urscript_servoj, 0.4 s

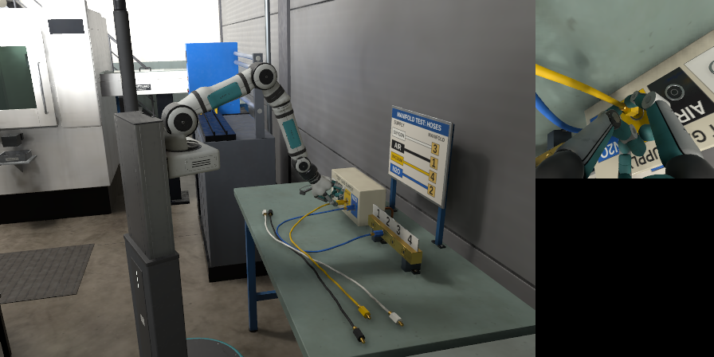R joints 10 60 100 13 -21 -7, 702 -135 72, 61 -19 -77, 74 -23 64, 38, tips 0 28 100, 13 -5 145, 16 21 108, -16 22 108, -9 -5 144. Torso joints 907. Base. Camera -529 -1546 776, 50 81 -30, 84 -54 -2
servoj([0.1774, 1.0548, 1.7508, 0.2338, -0.3603, -0.1209])
rq_move(193)
set_thumb([0.000, 0.028, 0.100])
set_index([0.013, -0.005, 0.145])
set_middle([0.016, 0.021, 0.108])
set_ring([-0.016, 0.022, 0.108])
set_little([-0.009, -0.005, 0.144])
set_torso([0.907])
set_base([0.000, 0.000, 0.0000])

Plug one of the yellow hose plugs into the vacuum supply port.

servoj([0.1840, 1.0610, 1.7221, 0.2208, -0.3386, -0.1153])
set_index([-0.003, 0.000, 0.135])
set_middle([0.016, 0.021, 0.109])
set_little([0.005, -0.001, 0.134])
set_base([0.000, 0.000, -0.0002])
